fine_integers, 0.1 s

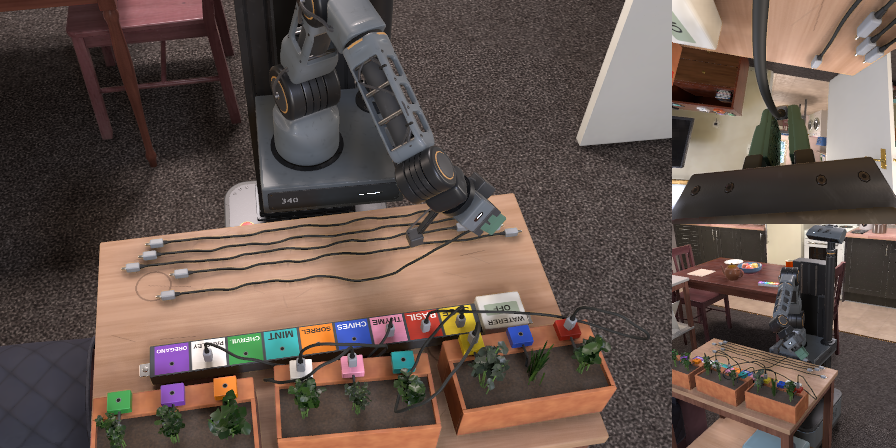R 450 279 894, -5 67 -74, -92 -32 -22, 12. Base. Camera 1196 -68 1886, -61 7 -79, 11 99 0
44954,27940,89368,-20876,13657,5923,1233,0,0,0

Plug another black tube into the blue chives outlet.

45839,25417,91435,-22343,12613,4613,49,1,0,-2
